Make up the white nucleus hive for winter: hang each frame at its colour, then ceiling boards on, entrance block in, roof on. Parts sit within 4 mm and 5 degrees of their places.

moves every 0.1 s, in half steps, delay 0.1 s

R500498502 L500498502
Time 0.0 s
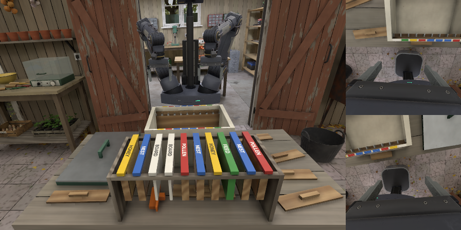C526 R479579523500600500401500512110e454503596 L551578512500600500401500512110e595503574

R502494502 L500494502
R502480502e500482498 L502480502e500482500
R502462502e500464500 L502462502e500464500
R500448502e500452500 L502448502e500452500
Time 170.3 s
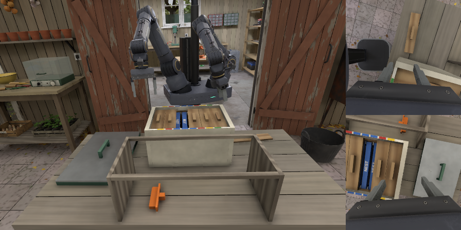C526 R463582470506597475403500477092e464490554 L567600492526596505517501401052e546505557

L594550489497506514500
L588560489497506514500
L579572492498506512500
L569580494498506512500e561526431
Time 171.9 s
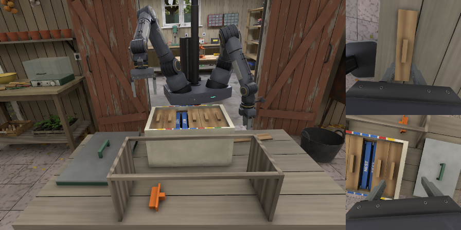C526 R463582470505597475403500477092e464490554 L602645487507600501507500400040e576519522

hold
L500498500
R504498503
hold
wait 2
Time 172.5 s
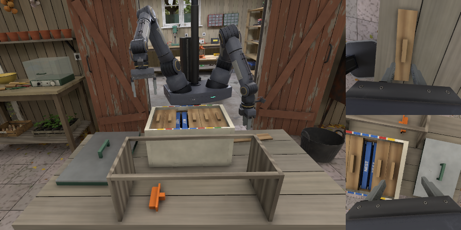C526 R463582470506597475403500477092e464490554 L602645487507600501507500400040e576519522

L505508503
L512520502
L524540503
L532554502498500500488
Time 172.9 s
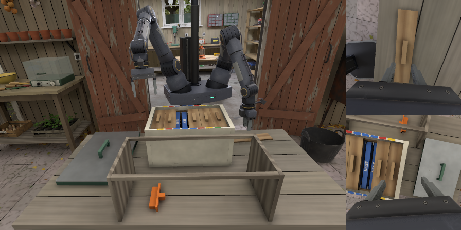C526 R463582470506597475403500477092e464490554 L603647487507600501507500400040e577521520

L532560504
L524556505
L514544503
L506528501
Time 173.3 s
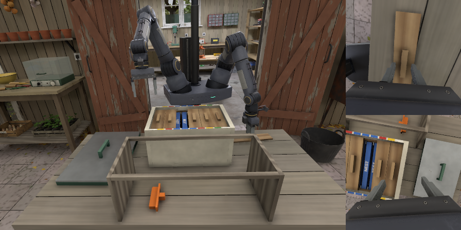C526 R463582470505597475403500477092e464490554 L609659487507600500507500400031e584529514

L502514502
hold
hold
L502498502500500500472
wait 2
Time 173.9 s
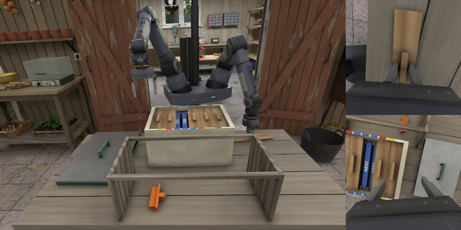C526 R463582470505597475403500477092e464490555 L609662488507600500507500400028e585532513

hold
hold
hold
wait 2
L500486502500502500500
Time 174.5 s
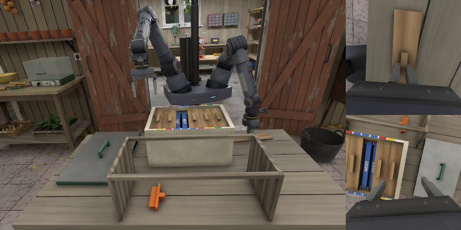C526 R463582470505597475403500477092e464490555 L609662488507600500507500400015e585532513

L500468500500504500500
L500438500500512500500
L502412502500520500500
L502392502500524500500
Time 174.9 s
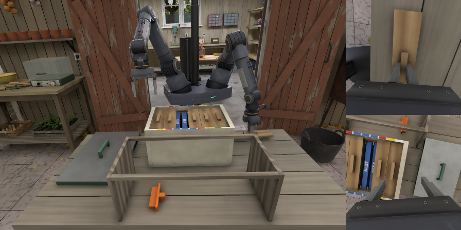C526 R463582470505597475403500477092e464490555 L609656487507600500503500400015e584527515

L500384502502526502500
L500382500502526502500
L502384500502528500500
L496382501500530500500
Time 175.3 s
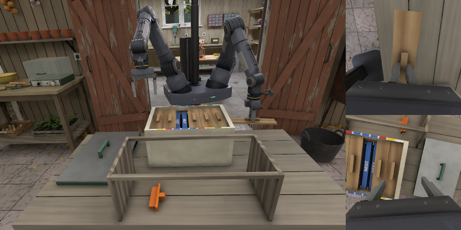C526 R463582470505597475403500477092e464490554 L609630487506600499483500401015e584510527

L486382499500532500500
L466394495502534502500
L449412490502538502500
L429434486502540500500
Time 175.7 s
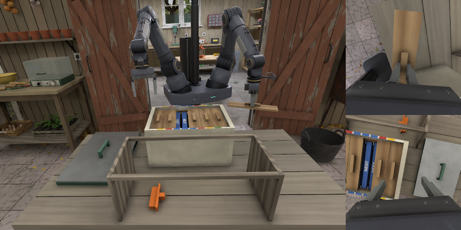C526 R463582470505597475403500477092e464490554 L604607486505600498460500408015e584498542

L413450484500542500500
L400472482500540502500e465500509
L392486480500540502500
L386498479502540502500
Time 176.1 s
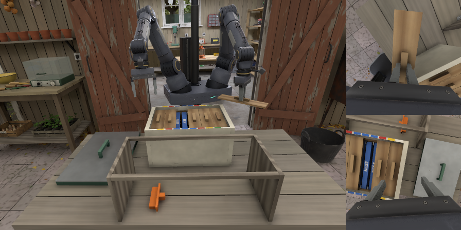C526 R463582470505597475403500477092e464490554 L589599483504600497439500421015e580495548

L384500478502540502500
L384502478502540502500
L386500479500540502500
L384500478500540502500
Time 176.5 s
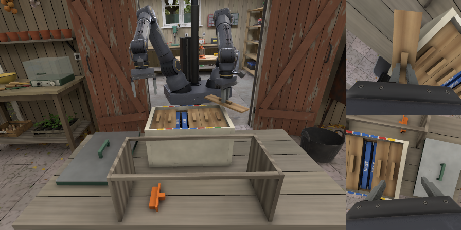C526 R463582470505597475403500477092e464490554 L562599477502600498417501445015e571498545

L388500479502538502500
L384500478502538500500
L384500478500538500500
L386502479500540502500
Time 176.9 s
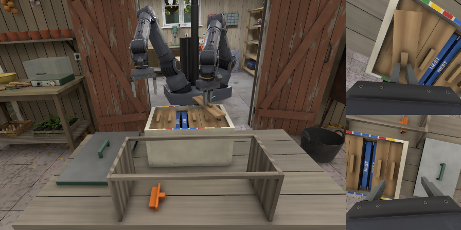C526 R463582470505597475403500477092e464490554 L538599473501600499405501470015e562505541

L386504479500540502500
L398508481502534502500e448564473
L407512483502528502500e450568474
L431512488500520500500e466556479
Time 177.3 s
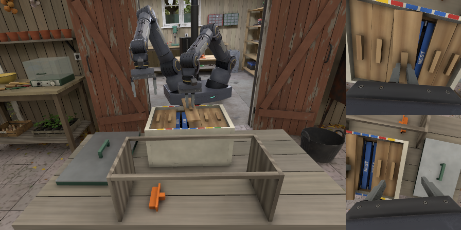C526 R463582470505597475403500477092e464490555 L516601468500600500400500495015e552516535

L456510493500512500500e481540484
L482502498e493520493
L496500501500502502500e496508497
hold
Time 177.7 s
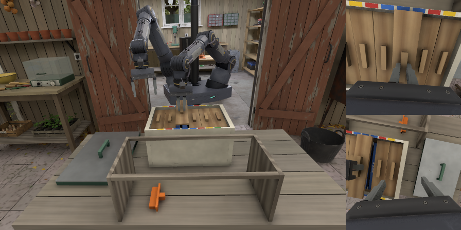C526 R463582470505597475403500477092e464490554 L508603466501600500400501503015e547525532

hold
L502508502
L502520500
L502526500
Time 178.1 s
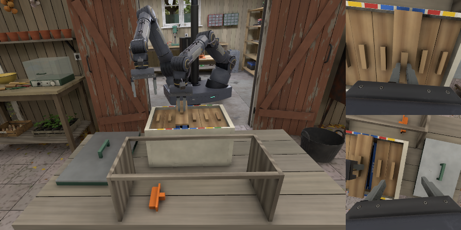C526 R463582470505597475403500477092e464490554 L507603466500600499400500504015e547525532

L502526498498500502500
L500524498
R501498504 L500522498496500501500
L502520500494500501500
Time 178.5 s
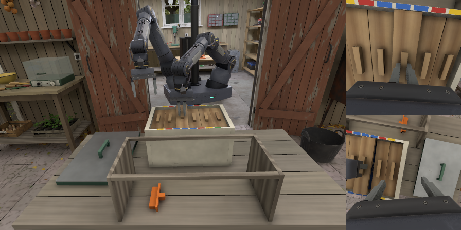C526 R463582470505597475403500477092e464490554 L507610465499600499400499504015e547527531

L502520500492500500500
L504518503494500501500
L502514502494500501500
L502508502
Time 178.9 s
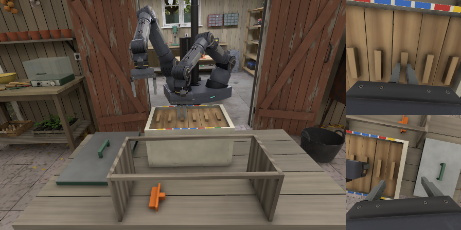C526 R463582470506597475403500477092e464490555 L508614465499600494400499503015e546527532

hold
hold
L502500502500500500513
hold
hold
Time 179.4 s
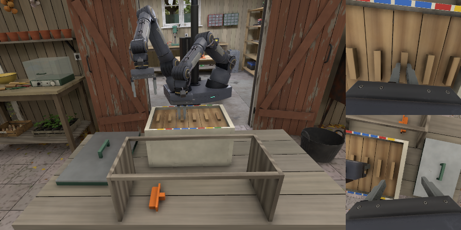C526 R463582470505597475403500477092e464490555 L508615465499600493400500503015e545526532

hold
hold
hold
L502492502
L502482502
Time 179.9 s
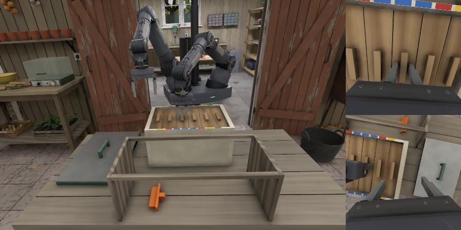C526 R463582470506597475403500477092e464490555 L508615465499600493400500503028e545527532

L502464502
L502442502
L502426502
L502420502
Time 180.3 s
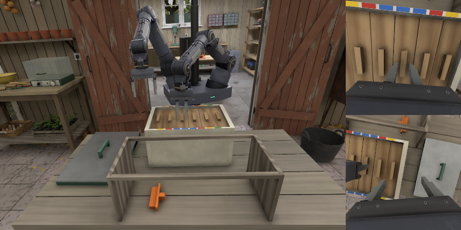C526 R463582470506597475403500477092e464490555 L508606465499600493400499503028e546524533

L502432502
L502452502
L502474502
hold
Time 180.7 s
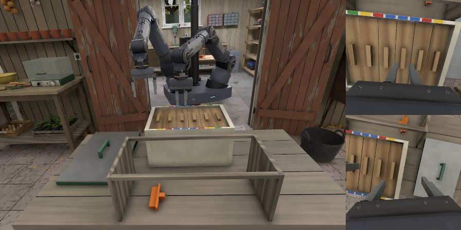C526 R463582470506597475403500477092e464490555 L508594465499600493400499503028e548520535

hold
hold
B500499503
B500498510
B499496522
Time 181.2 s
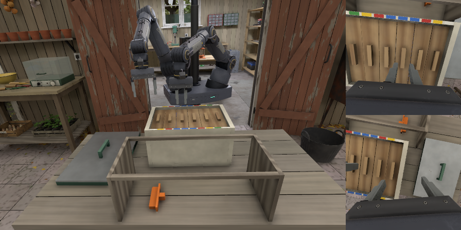C526 R463582470506597475403500477092e464490554 L508594465499600493400499503028e549520535

B498494534
B498491546
B498489556
L502498502 B498487565
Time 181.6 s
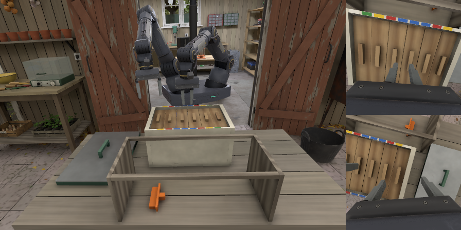C526 R472582464508597475405500469092e465490548 L516594463500600493400500495028e551520536

B498486570
B498485578
B497485580
B497484584
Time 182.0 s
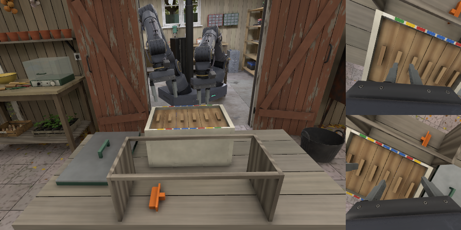C526 R490582453512597477412500453092e470490533 L534594460501600493403500478028e556520539

B497484584
B498484583
B498485577
B498486573
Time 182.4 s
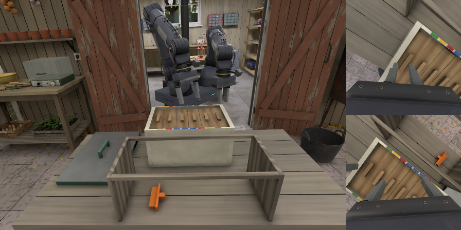C526 R520582444517597481427500432092e479490518 L561594462503600494412499453028e562520543

B497487567
B498489558
B498491548
B499493536
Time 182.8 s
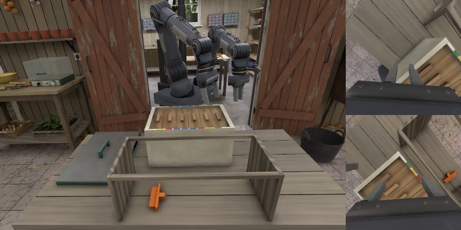C526 R544582443521597485441500419092e489490507 L581594469504600494422499437028e566519548

B499495524
B499497513
hold
hold
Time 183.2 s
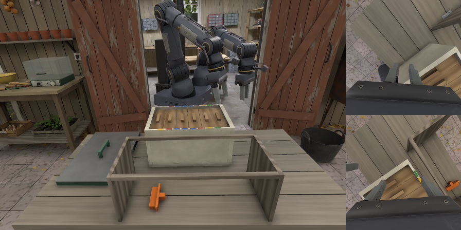C526 R553582443522597486448500415092e493490503 L588594472504600495427499431028e567519550

hold
hold
R496500499500504500460 L505498515
R491502494498510500460 L514496531498498500500
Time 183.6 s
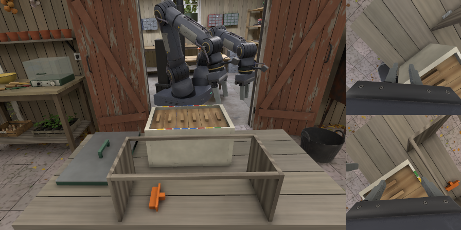C526 R553582443522597486448500415092e493490503 L588594472504600495427499431028e567520550

R480506486498520498460 L527492559
R473508480496528497460 L539492581498496498500
R469510473496534497470 L547490597499494496500
R467512471497536495500 L550490604496494497500
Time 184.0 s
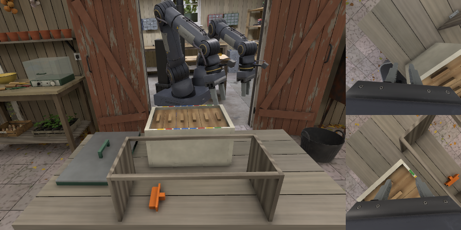C526 R550584440521596483437500422062e493490503 L593593482505600494429499430028e568510558

R464514468497538495500 L551490608496496497500
R464514468495540497500 L555490611498494498500
R464512468494540499500 L553490609498494498500
R464512468495540497500 L555490609499494496500
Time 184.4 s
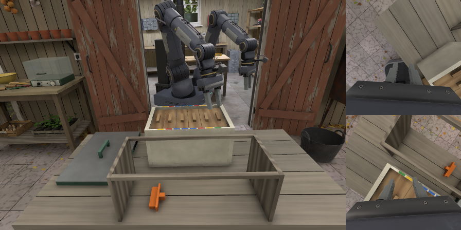C526 R542587432517595474417500445046e493490502 L605591506508599491432499427028e571498573

R463512470495538497500 L553492609499494496500e510466571
R461512470494538499500 L553490611499494496500e510470571
R461514470496538499500 L553490611498494498500e513474574
R463512470494540499500 L553490609498494498500
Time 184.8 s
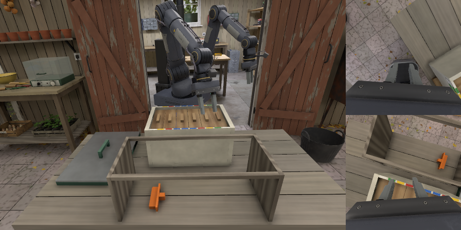C526 R534590425510594467405500470046e494491500 L616589528511599490435499424028e574490589

R463512470494540499500 L552492606498494498500
R463512470494538499500 L551490608499496496500
R461514470496538501500 L555490611499494496500
R461512470494540501500 L553490611499494496500
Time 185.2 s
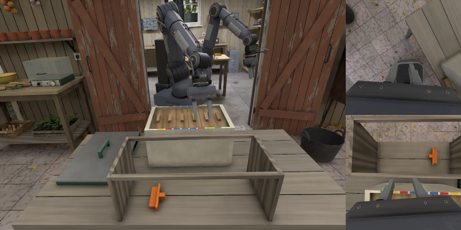C526 R528593420502593463400500493046e496492497 L625588547513599489437499422028e577486605

R461512470494540501500 L555492609498494498500
R459512471494540501500 L553490609496494497500
R461514472496538501500 L553490609499494496500
R461514472496538501500 L553490609499494496500
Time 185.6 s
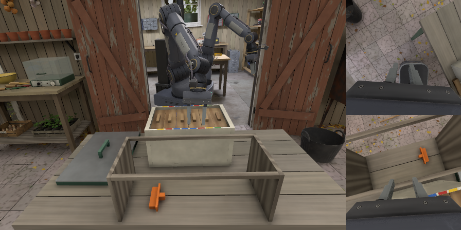C526 R519596412489591460403500525046e499494492 L638586572516598487441499419028e579485621

R461512472495538503500 L553492609499494496500
R461512472493540503500 L553492609499494496500
R460512474493540503500 L552490606499496496500
R460514474495538503500 L552490606498494498500
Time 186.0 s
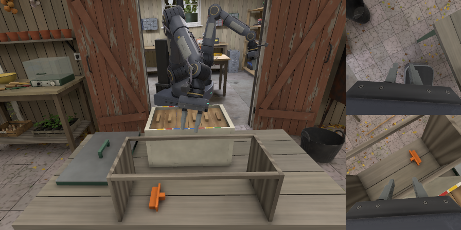C526 R511599406477590462414500551046e503497486 L649584594519597487444500417028e579486633

R460514474495538503500 L551490602498494498500
R461514472495538503500 L546494593499494496500
R459514471495540503500 L535494570
R460512474497540504500e512532462 L520496543
